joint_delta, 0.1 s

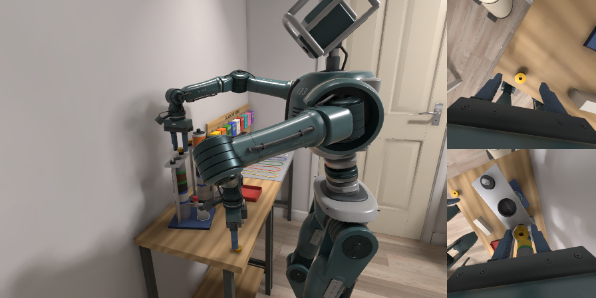R joints 103 14 -109 63 -72 82 -27, 573 -88 298, 1 -1 -100, 96 -29 1, 39. L joints 82 34 -125 115 65 -58 99, 328 136 59, -1 -1 -100, 17 -99 1, 78. Torso joints 483. Base. Camera 209 846 608, 18 -93 -31, -98 -18 -5

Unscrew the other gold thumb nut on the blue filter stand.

R512495476501521490772500 L552503499508556497379500 B500500500
